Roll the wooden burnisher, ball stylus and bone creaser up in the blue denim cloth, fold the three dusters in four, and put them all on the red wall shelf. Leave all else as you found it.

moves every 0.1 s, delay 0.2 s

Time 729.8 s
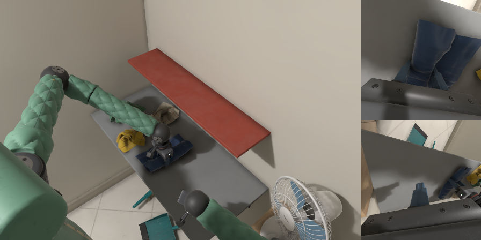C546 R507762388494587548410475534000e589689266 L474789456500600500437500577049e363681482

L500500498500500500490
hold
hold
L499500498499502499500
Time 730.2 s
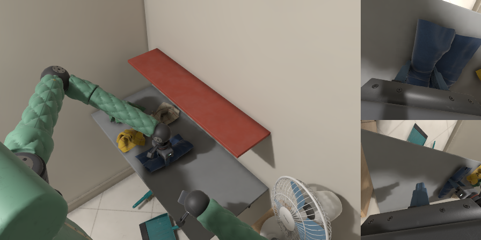C546 R507763388494587548410475534000e589689266 L474789457500600501436499577049e363681482

hold
hold
L500500498
hold
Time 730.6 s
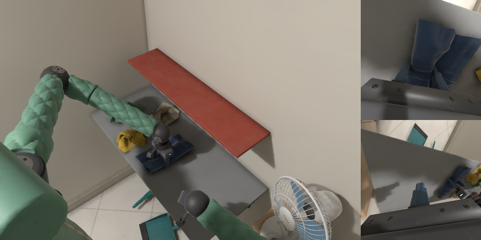C546 R507763388494587548410475534000e589689266 L474789457500600501436499577049e363681482

hold
hold
hold
hold
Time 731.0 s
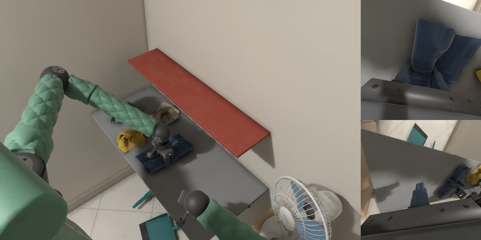C546 R507763388494587548410475534000e589689266 L474789457500600501436499576049e363681482

hold
hold
hold
hold
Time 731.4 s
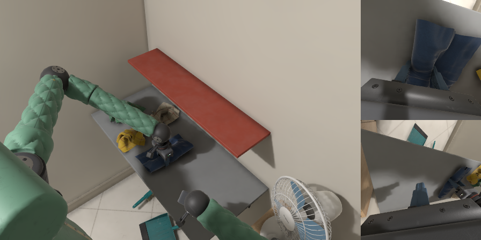C546 R507763388494587548410475534000e589689266 L474789457500600501437499577048e363681482

hold
L500499498
L500497498
L500495497499501500500
L501492497498502499500
L501490497498502498500
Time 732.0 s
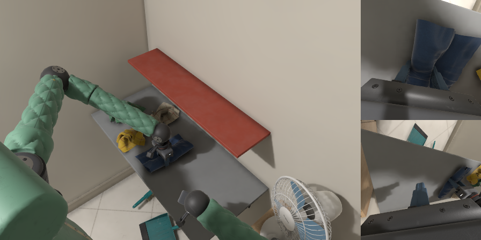C546 R507763388494587548410475534000e589689266 L474789456500600501437500578048e363681482

L501489496496501496500
L502489494494501495500
L503489495494501495500
L503489496494500495500
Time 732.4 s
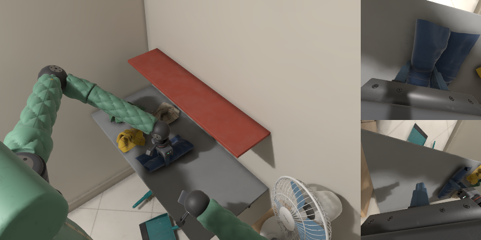C546 R507762388494587548410475534000e589689266 L475786456503600496438505578048e361680482

L502492496495500496500
L501495497497501497500
hold
hold
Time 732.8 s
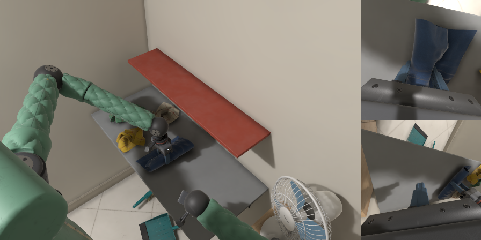C546 R507762388494587548410475534000e589689266 L476783454508599489439514578048e357679481

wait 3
R500499499501501501500 L500497498498501498500
R500499500501501503510 L501496497497501497500
R501498501502502506508 L502494495494500495500
R501498503503504509513 L503493493492500493500
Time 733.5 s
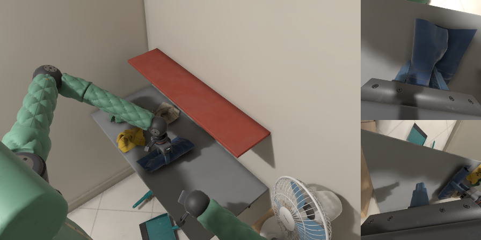C546 R507763388493587549410474535000e589689266 L476782454510599487439516578048e356679481

R501498504503505511500 L503492492490501491500
R502498505504506513512 L504490491488501491500
R502498505504506513500 L503490491487500490500
R502498505504506513506 L504490491488500490500
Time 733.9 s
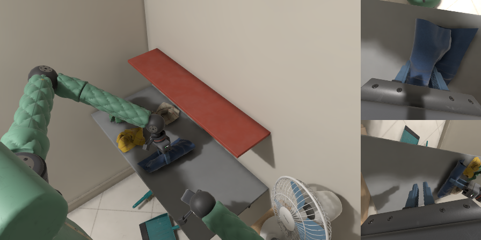C546 R508762390485584552417461539021e589692261 L477780452519595476441531575048e352679480

R502498505504506513500 L504490492488501490500e496499499
R503498505505506513507 L503490492488501490500e497500499
R503498505505506513500 L503489492488501489500e495503498
R502498505504506514507 L503489490488501489500e495508497
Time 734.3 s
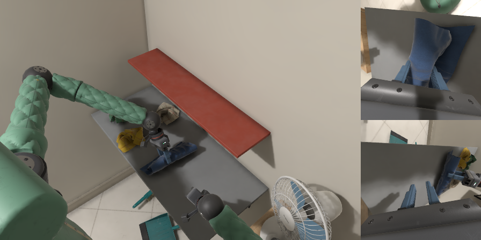C546 R509762393474577559430444543034e588698255 L479777449531586460446551567049e347679478

R502497505504506514500 L504488490488501489500e497507498
R503497505505506513506 L505490490488500490500
R503498505505506513500 L505491489488499492500
R502497506505505513506 L506491487487499492500
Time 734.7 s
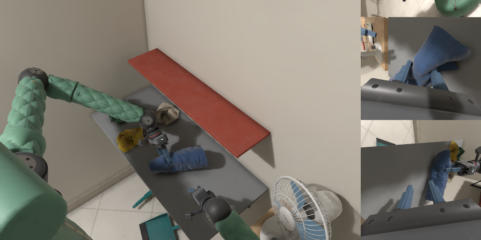C546 R510761395465567565446429545047e586704249 L481773445543572446457569558048e343680477

R501498508506504512500 L506491486487499492500
R499498512508503511505 L507491486488498492500
R497498515510502510500 L507491486488498492490
R495499518511501510505e498507513 L507491486488499491491
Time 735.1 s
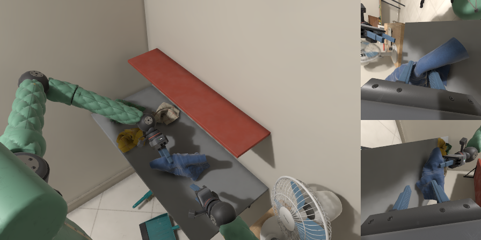C546 R511761399459555573464417542058e584710245 L484770441551556435466583544039e342683476

R496499514509500507500e501499515 L505493490491499493500
Re502496511 L503496494
L501497497499500499500
hold
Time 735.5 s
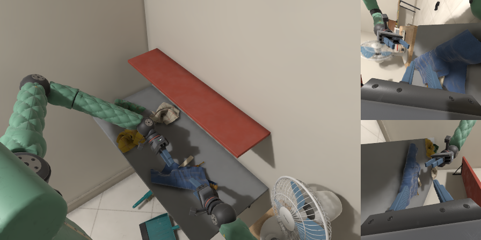C546 R510761406454540579474409531063e583714247 L486767436558540429475592531030e342687475

hold
hold
hold
hold
R500499501499500499515
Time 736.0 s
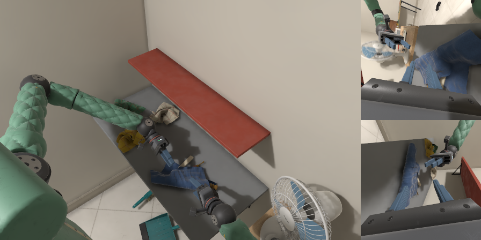C546 R510761405454540579474408531063e583714247 L486767436558540429475592531030e342688475

R501499503498500498506 L499499500502500501497
R501500507495501495500 L499500502503500502500
R502502512491501493491 L498501505505500504497
R504503516489501491500 L498502506506500505500
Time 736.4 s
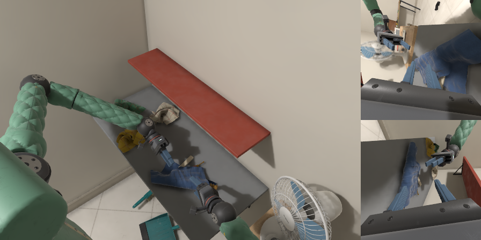C546 R511761407455543578473410533069e583713249 L486767437557542429474591533027e342687475

R505503518488501490490 L498502506506500505496
R506504517488501489500 L497503506507500505500
R507504517488501489491 L497503506507500505497
R507502517488501489500 L497502506507500505500
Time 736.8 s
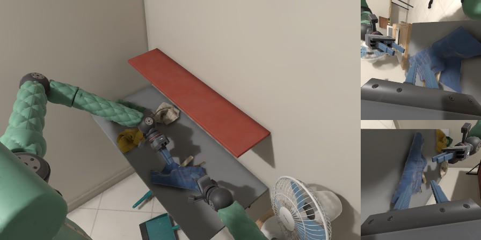C546 R513763414463560571462420547050e583712259 L486769439554550433468586539020e342685476

R506503517488501489494 L497502506507500505497
R505504517487501489500e498477547 L497502507507500505500
R505505516487501489500 L497503507507500505496
R505506516488501488500 L497503507507500505500
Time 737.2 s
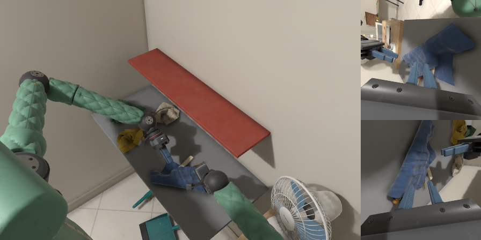C546 R515765422474576559451437560035e584705274 L484770443550561438462579548014e342683476

R504508515489501488497 L497502507507500506500
R504509515489501488500 L497502507507500506500
R504509515488501488500 L498502506507500505497
R503509515488501488500 L497502506506500505500
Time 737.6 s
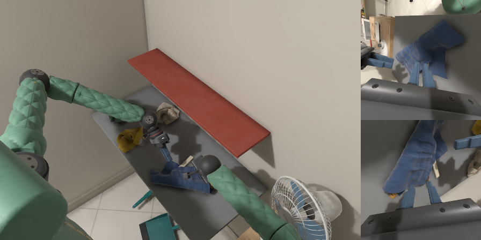C546 R517769429489589545443457570032e581696292 L483772446545570445456571555009e343682477

R503507515489501488496 L497502507507500505495
R503506514490501489500 L497502506507500505500
R503505512491501490500 L498501505506500504500
R502504507494500494500 L499499503504500503500
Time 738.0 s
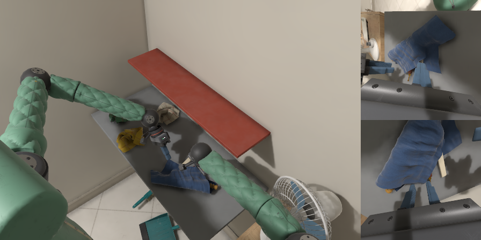C546 R519773436505595530438479576028e575689310 L482774450539578452451562561000e344680477

R501501503496500496500 L499499501
R502499500
hold
hold
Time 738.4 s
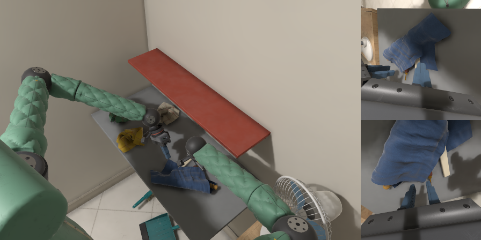C546 R520775440514597522438491578028e571686320 L482775451536582455449558564000e345680478

hold
hold
R499499499
R499499499
R499499499
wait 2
R500500499499500500500
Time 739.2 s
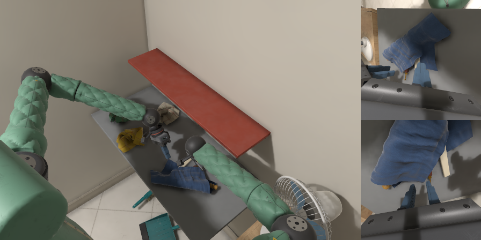C546 R519775440514597522438491578028e570686321 L481775451536582455449558564000e345680478

R501503500498500501497
R503508501495500502500
R505513502493500502500
R504517502492500502497
R504518502492500503500
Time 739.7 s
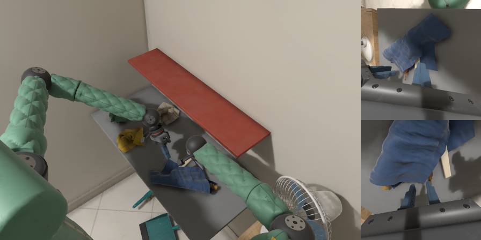C546 R520777440512598518438493578025e569687322 L481775451536582455449558564000e345680478

R502515501
R502511499498500501500
R500508498499500501500
R499504499
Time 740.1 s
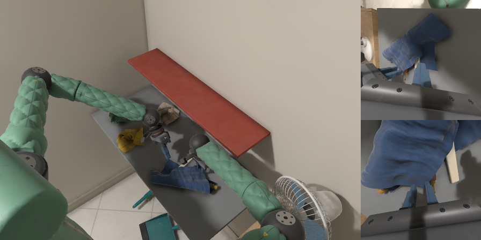C546 R522785442509599508438499578022e565691326 L482775451536582455449558564000e345680478

hold
hold
hold
R500499499
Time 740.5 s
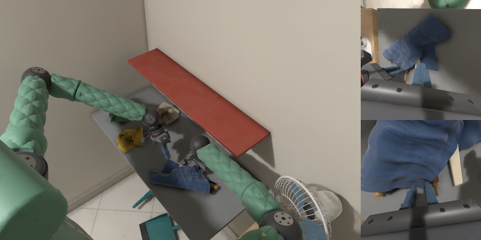C546 R522788442508599507438500578022e565693327 L482774451536582455449558564000e345680478

R500502498
R500504498
R500504499
R500503499
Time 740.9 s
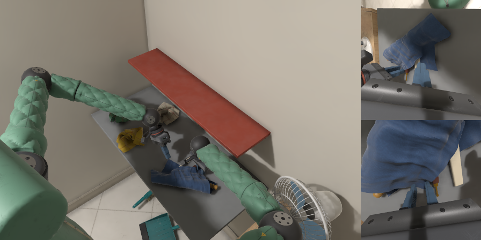C546 R522789442508599507438500578022e565693327 L481775451536582455449558564000e345680478

R499504499
R500498499
hold
R500499499
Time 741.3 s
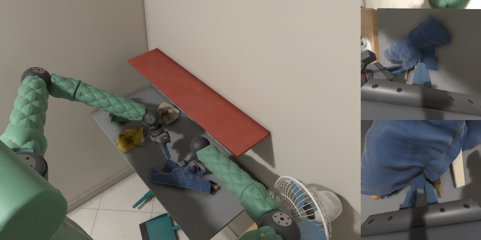C546 R522790442508599507438500578022e564694327 L481774451536582455449558564000e345680478

hold
hold
hold
hold
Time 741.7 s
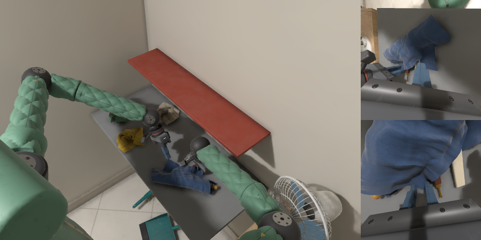C546 R522790442508599507438500578022e564694327 L482775451536582455449558564000e345680478

hold
hold
R499500499
R500501499
R500501498500500500497
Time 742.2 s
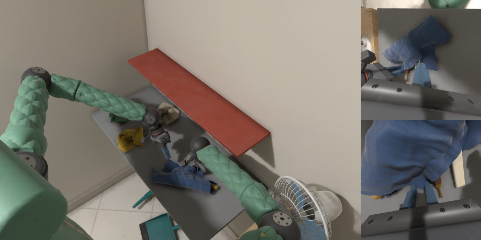C546 R522790442508599507438500578022e564694327 L481775451536582455449558564000e345680478

R500501498500500500496
hold
hold
hold
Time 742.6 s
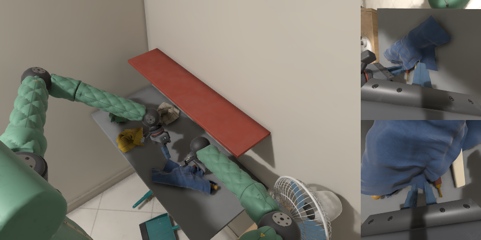C546 R522790442508599507438500578018e564694327 L481775451536582455449558564000e345680478

R499501499500500500497
hold
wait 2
R500501499500500500497
R500501499500500500508
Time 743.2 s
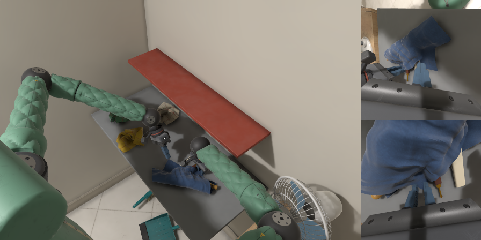C546 R522790442508599507438500578015e564694327 L482775451536582455449558564000e345680478

hold
hold
R500501498500500500497
hold
hold
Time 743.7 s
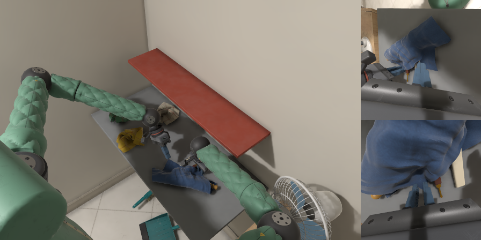C546 R522790442508599506438500578013e564694327 L481775451536582455449558564000e345680478

R499501498501499499497
hold
R500501498500500500500
hold
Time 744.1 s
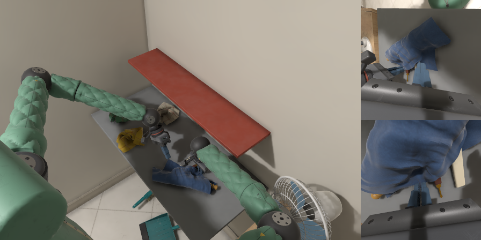C546 R522790442508599507437500578005e564694327 L481775451536582455449558564000e345680478

hold
R500501499500500500497
hold
R500501498500500500504
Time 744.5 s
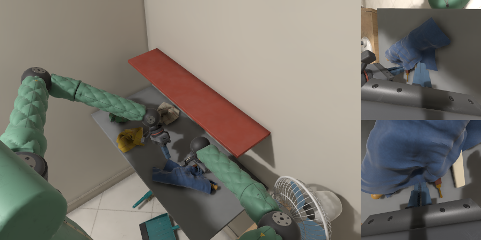C546 R522790442508599507437500578005e564694327 L481775451536582455449558564000e345680478

R500501498500500500495
hold
hold
hold
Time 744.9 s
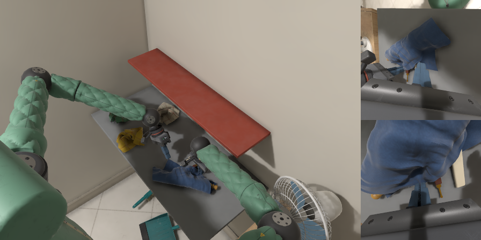C546 R522790442508599507437500578002e564694327 L481775451536582455449558564000e345680478

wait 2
R499499497501500499500
R499497496503500498500 L501499499501500501500
R498491492505500496500 L502499500502500502500
R498484488507500495500 L502499500503500502500
R498479483508500496500 L502500501504500502500
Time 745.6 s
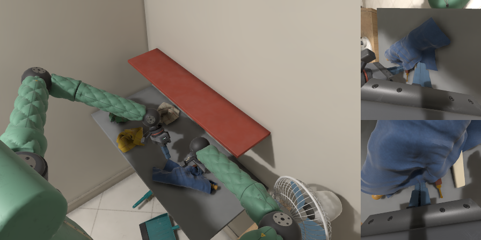C546 R522790441509599508437499578002e565694326 L482775451536582455448557564000e346680478

R498477480508500497500 L502501501504500503500
R498475478508500499500 L503501500504500503500
R498476477508500501500 L503502500504500503500
R499478475508500502500 L501503499504500503500
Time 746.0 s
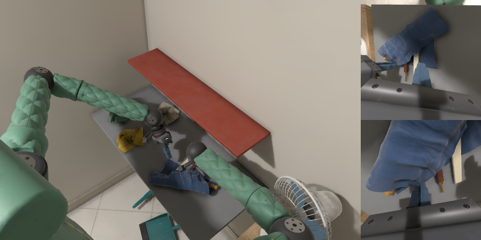C546 R521782435515597519437494578002e571689319 L483775452533585459447552566000e348680479

R499479472508501503500 L500503499504500504500
R498483470508501504500 L500503498505500503500
R497487469509500504500 L500503498505500503500
R497491467509500505500 L499504498504500503500
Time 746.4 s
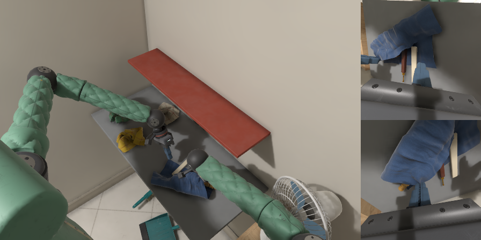C546 R521774425513595530438484577002e578685306 L483777453529589464444546569000e351680479

R498493467508500505500 L500504499504500503500
R498498467508500505500 L500504499504500503500
R497503468508500505500 L500503498504500503500
R497507468508500505500 L499503498504500504500
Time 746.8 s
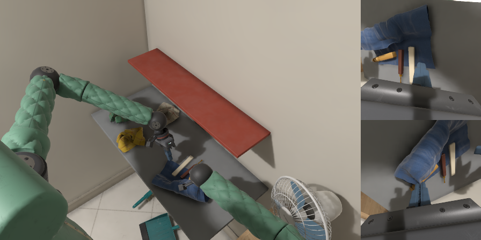C546 R520769412507591541440471574002e584688288 L484779452525592469442539572000e353680480

R497510469508501504500 L500503498504500503500
R498512469508501504500 L500503499504500503500
R498513470507501504500 L499503499504500503500
R498514471506500504500 L500503498505500503500
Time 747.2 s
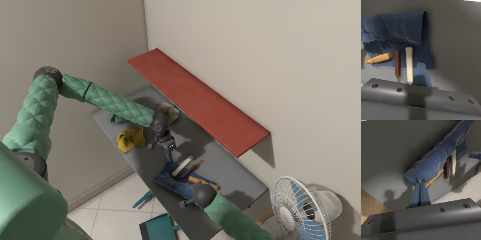C546 R519772399501586551443459571002e587695269 L484781452520595475441533574000e356681481

R498515474506500504500 L500503498505500503500
R498516476505500503500 L500503498504500503500
R498517477504500503500e496511475 L500503499504500503500
R498515480503500503500e496509479 L500503498504500503500
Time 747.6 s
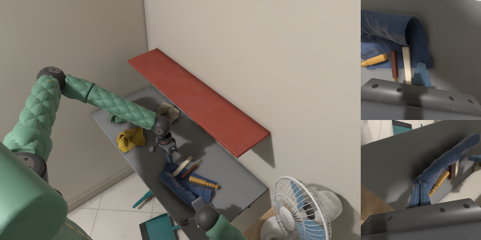C546 R519778388497581559446449567002e586704252 L484783452516597481439525575000e360681481

R498513482503500502500 L499503498503500503500
R498509487 L499501498502500502500
R500505492501500501500 L499500499
hold
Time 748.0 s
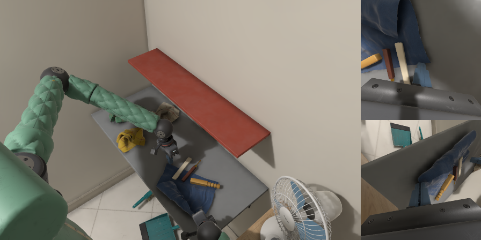C546 R518785380494578563448444564002e584709241 L484785452512598485438519576000e363682482

R499500498
hold
hold
L500498498
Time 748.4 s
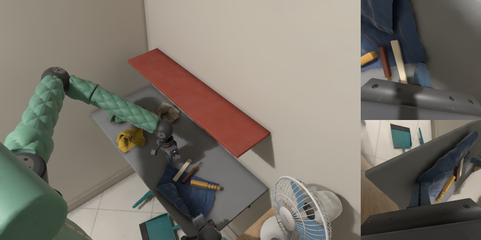C546 R518787378493577563448443564002e584710239 L484785452511598486438518576000e363682482

hold
L500498498501500500500
L500499498502500500500
L499499497503500500500
L499500494506500499500e508498502
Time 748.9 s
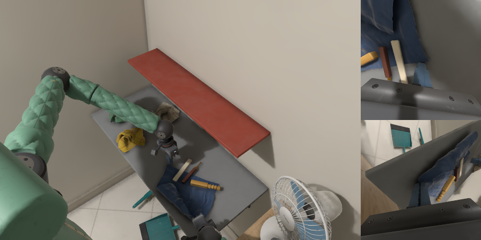C546 R518787378493577563448443564002e584710239 L484785452511598486438518577000e363682482

L499501491509500498500e510501501
L498502490511500498500e510503501
L498502489512499498500
L499502489511499498500
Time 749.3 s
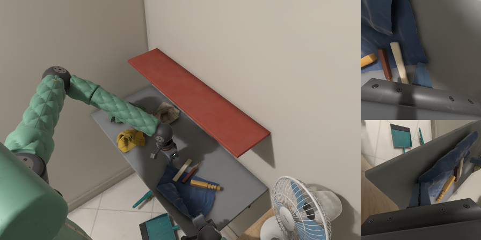C546 R518787378493577563448443564002e584710239 L484786450512599494438512578000e364682482

L499501490510499498500
L499501493507500498500
L499500496504500499500
L499499498
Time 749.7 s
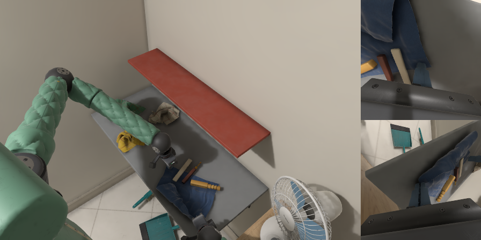C546 R518787378493577563448443564002e584710239 L483787446515598510438501578000e367683482

hold
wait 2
L500499499
L500501499
L500503499
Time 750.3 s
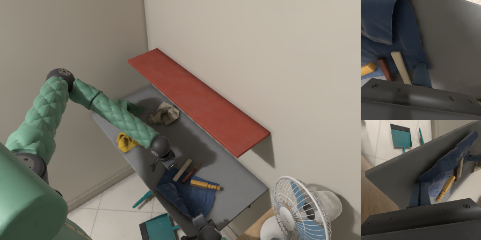C546 R518787378493577563448443564002e584710239 L483788445516598514438499578000e367684482

L499503498
L499503498
L500503499
L500502499
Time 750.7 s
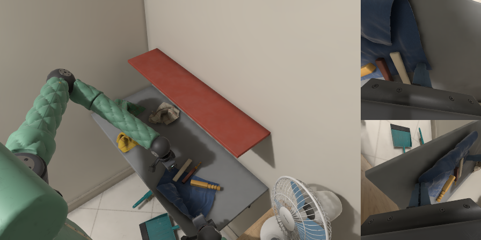C546 R518787378493577563448443564002e584710239 L483789445516598513437499578000e368685482

L500498499
hold
L500499499
hold
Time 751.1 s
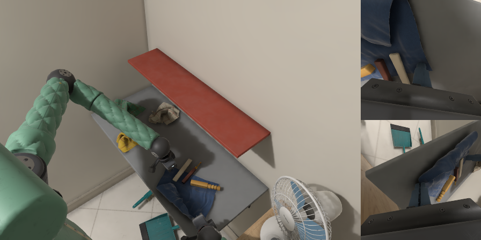C546 R518787378493577563448443564002e584710239 L483790445516598514437499578000e368685482

hold
hold
R499499499 L501499499500501500500
R498499500500501501500 L502499501500502500500
R497499500500504503500 L506499504501503500500
